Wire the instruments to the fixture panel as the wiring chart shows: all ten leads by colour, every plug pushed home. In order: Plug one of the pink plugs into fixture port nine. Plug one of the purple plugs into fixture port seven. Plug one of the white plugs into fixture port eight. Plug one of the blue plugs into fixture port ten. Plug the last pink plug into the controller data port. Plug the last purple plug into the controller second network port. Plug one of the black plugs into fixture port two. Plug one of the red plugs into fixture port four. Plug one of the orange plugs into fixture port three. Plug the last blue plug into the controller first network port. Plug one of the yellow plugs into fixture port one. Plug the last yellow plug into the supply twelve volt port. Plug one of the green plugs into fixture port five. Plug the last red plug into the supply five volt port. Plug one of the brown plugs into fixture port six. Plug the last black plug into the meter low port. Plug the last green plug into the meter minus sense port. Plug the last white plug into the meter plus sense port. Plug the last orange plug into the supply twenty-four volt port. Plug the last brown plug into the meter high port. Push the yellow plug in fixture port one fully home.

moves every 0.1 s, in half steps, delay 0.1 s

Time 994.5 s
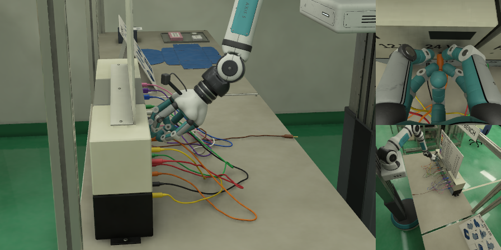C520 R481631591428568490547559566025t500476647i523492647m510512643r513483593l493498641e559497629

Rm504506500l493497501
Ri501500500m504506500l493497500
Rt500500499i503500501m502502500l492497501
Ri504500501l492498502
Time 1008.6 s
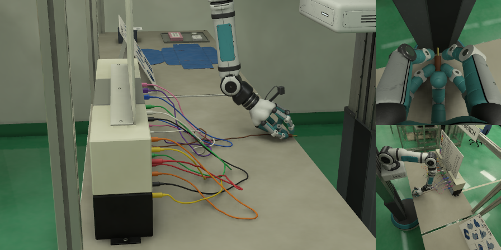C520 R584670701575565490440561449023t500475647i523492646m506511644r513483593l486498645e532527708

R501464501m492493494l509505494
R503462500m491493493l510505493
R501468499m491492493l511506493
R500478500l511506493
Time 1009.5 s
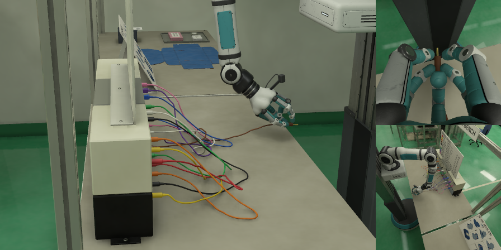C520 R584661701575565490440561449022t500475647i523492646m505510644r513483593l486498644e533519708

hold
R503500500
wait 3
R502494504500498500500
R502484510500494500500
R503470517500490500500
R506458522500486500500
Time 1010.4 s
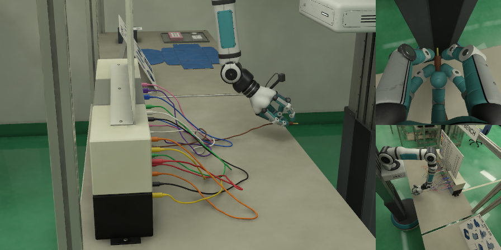C520 R584659702575565492441561447022t500475647i523492646m505510644r513483593l486498644e533515708

R505448530500482500500
R504442534500478500500
R503440535500474500500
R501440534500472500500
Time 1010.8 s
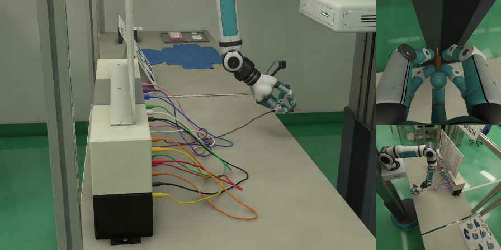C520 R585649708575566501448561440022t500475647i523492646m505510644r513483593l486498644e535507708

R498440534501468499500
R497440535501464499500
R493442534500462500500
R488444533500460500500
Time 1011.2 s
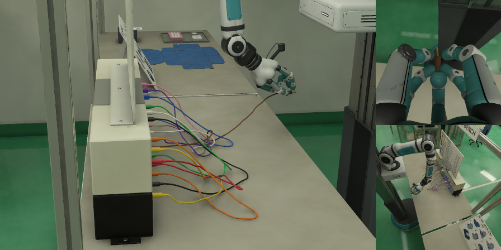C520 R584635717572566521466561428022t500475647i523492646m505510644r513483593l486498644e539490703

R481450521501456499500
R475458504503454500500
R464466480501454501500
R453474462500452500500
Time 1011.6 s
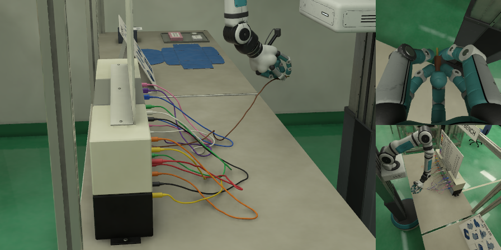C520 R578625721561566544491561421022t500475647i523492646m505510644r513483593l486498644e543481691

R446482450501448499500
R444486443501448499500
R444488440500450500500
R445488438499450501500
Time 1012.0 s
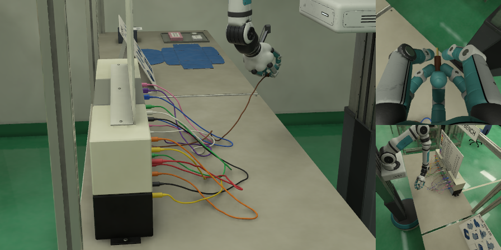C520 R567621711543565562518562423022t500475647i523492646m505510644r513483593l486498644e545479673

R450488437499448501500
R454490432500450500500
R459494429499450499500
R462494426499450499500
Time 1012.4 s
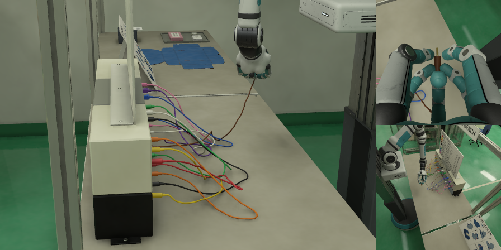C520 R553619694513565575548561438022t500475647i523492646m505510644r513483593l486498644e555476651

R465494426500450500500
R465494426499450501500
R465494426499448501500
R465494426500448500500
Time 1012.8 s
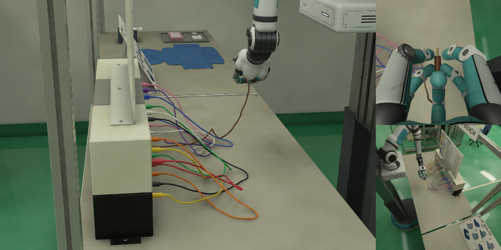C520 R544618677485565574568561460022t500475647i523492646m505510644r513483593l486498644e565476639

R465494426500450500500
R465496429499452501500
R465496432497452500500
R466496436499454499500
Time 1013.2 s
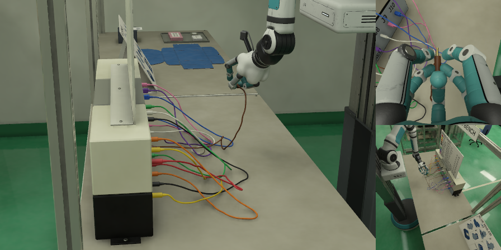C520 R537617663461565565578561485022t500475647i523492646m505510644r513483593l486498644e571475634

R465496440499458501500
R465498443499458501500
R467500445500458500500
R468498446500460500500
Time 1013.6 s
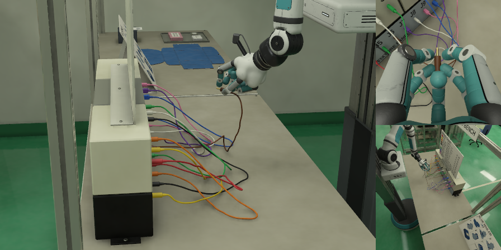C520 R527617646441566547578561514022t500475647i523492646m505510644r513483593l486498644e575475631

R473498453499464501500
R477498460499470501500
R483498471497478500500
R488498483497486500500
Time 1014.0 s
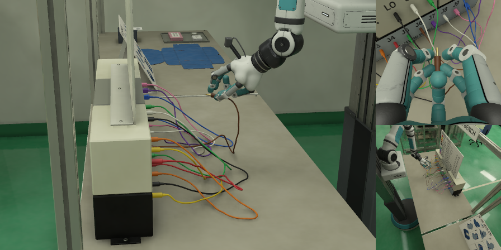C520 R521617635431565531572561533022t500475647i523492646m505510644r513483593l486498644e575475631

R496498496
R500498500500498500500
hold
hold
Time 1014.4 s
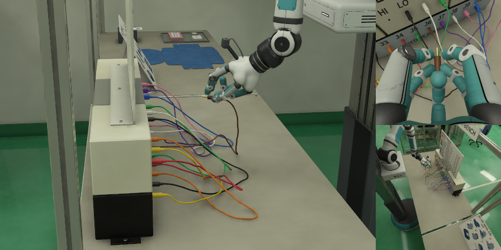C520 R520617634430566527571561536022t500475647i523492646m505510644r513483593l486498644e574475631

R503498503
hold
R502498504
R503496506
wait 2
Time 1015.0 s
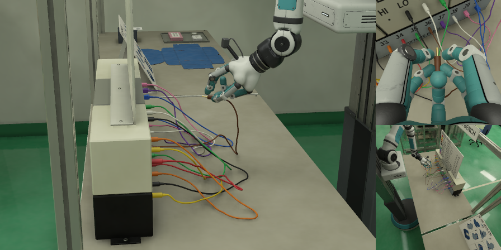C520 R520616634430566527571561536022t500475647i523492646m505510644r513483593l486498644e575475631

hold
R494500497500496500500
R486500492500490500500
R474500484500482500500
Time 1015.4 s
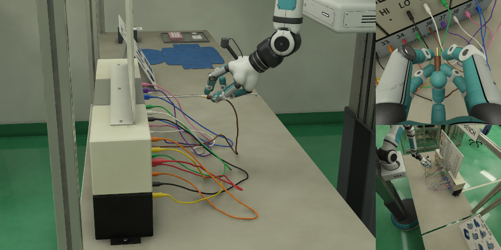C520 R518617633429566525570561538022t500475647i523492646m505510644r513483593l486499644e574475631

R462502476499476501500
R451504468499470501500
R443506464500466500500
R441510467499468499500
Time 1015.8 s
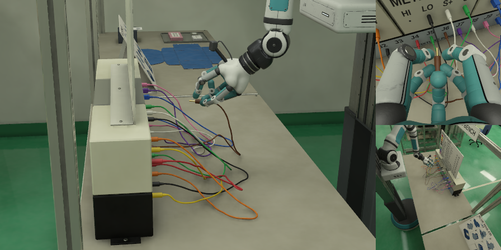C520 R509618626425565512561561550022t500475647i523492646m505510644r513483593l486499644e570476633

R439514471499470499500
R440522477499472499500
R443530482499476499500
R447534486499484499500
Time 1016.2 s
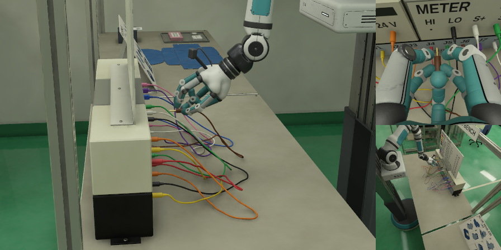C520 R496622619425566496550560562022t500475647i523492646m505510644r513483593l486499644e562481638

R454536490499490499500
R464530494500494500500
R474524498
R483514501
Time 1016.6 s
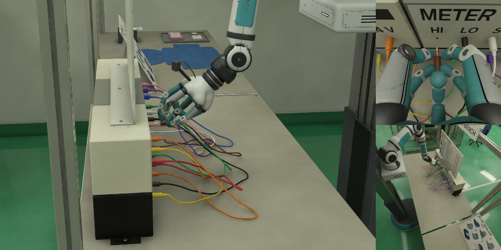C520 R486631617426567491546560565022t500475647i523492646m505510644r513483593l486499644e554490639

R490504502
hold
R500498503
hold
R501498501
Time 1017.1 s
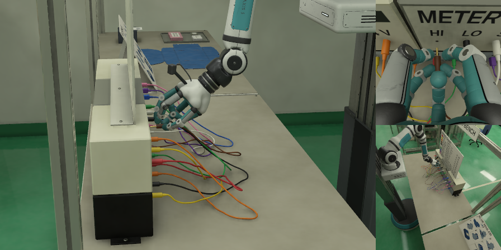C520 R484631617426567491546560565022t500475647i523492646m505510644r513483593l486499644e553491640

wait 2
R499496501
R494496500499502499500
R492496500499504499500
R490496499500504500500
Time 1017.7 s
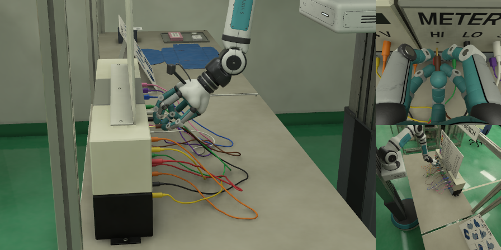C520 R483631616426567491547560565022t500475647i523492646m505510644r513483593l486499644e553491640

R490496499
R490496499
R493498502
R494498503
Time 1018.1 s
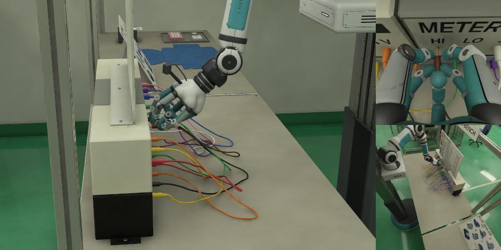C520 R480631615426567492548560564022t500475647i523492646m505510644r513483593l486499644e553492640

hold
hold
hold
hold
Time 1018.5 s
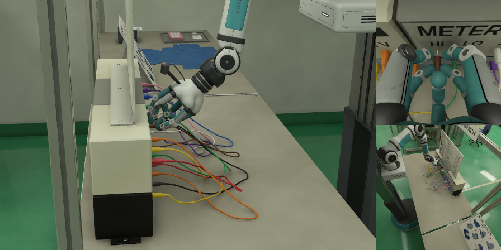C520 R480631616426567492548560564022t500475647i523492646m505510644r513483593l486499644e552492640

hold
R501498501
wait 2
R499496501
hold
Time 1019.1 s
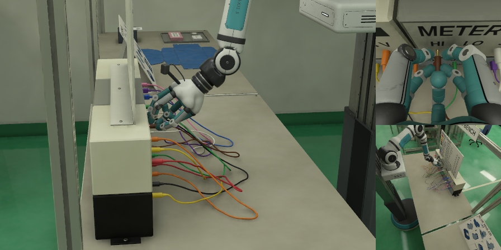C520 R480631616426567492548560564022t500475647i523492646m505510644r513483593l486499644e553492640

R496494502
R494496500
R494496500
R493496502
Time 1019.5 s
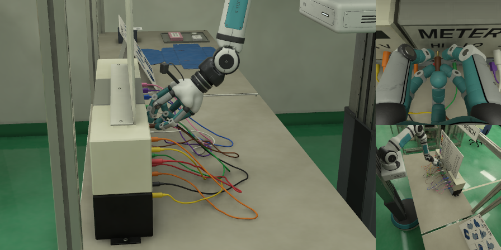C520 R479631615427567492548560564022t500475647i523492646m504511644r513483593l485499645e552492640

hold
hold
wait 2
R494494500
hold
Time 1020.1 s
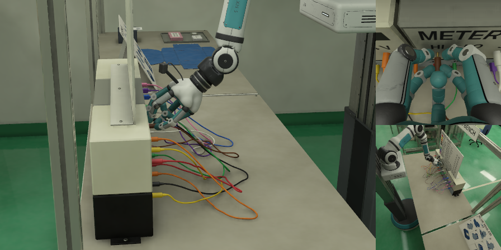C520 R479630615427568492548560564023t500475647i523492646m504511644r513483593l485500645e552492641

R493494502
R494496500
hold
hold
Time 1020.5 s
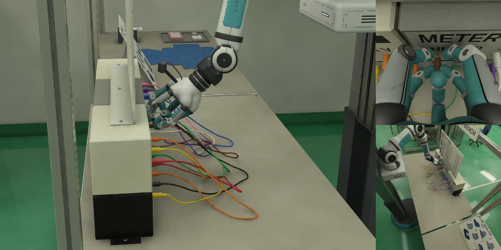C520 R478630615427568492548560564023t500475647i523492646m504512644r513483593l485500645e552492641

hold
Rm504506500l493498500
hold
Rm504506500
Rt500499500i501500501m505505500l495498500
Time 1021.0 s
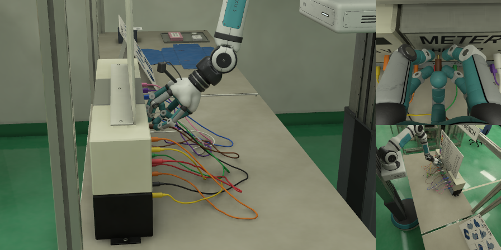C520 R478630615426567492548560564025t500477646i523493646m507517644r513483593l479499644e552492641

Rm503504499l499499500
Ri502500502l501500500
hold
hold
hold
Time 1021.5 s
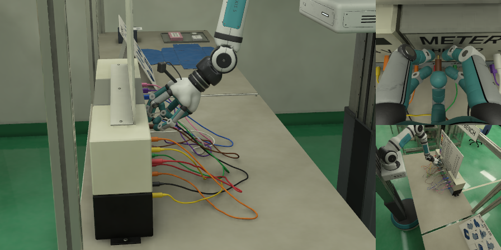C520 R478630615426567492548560564029t500477646i522494647m510520643r513483593l479498644e552492641

R504500504
R510504504500500503500
R519508504499498504500t500499501i501499499m500499501
R524508503499498504500m500498502l501499501
R519506504499498504500m501497502l501497502
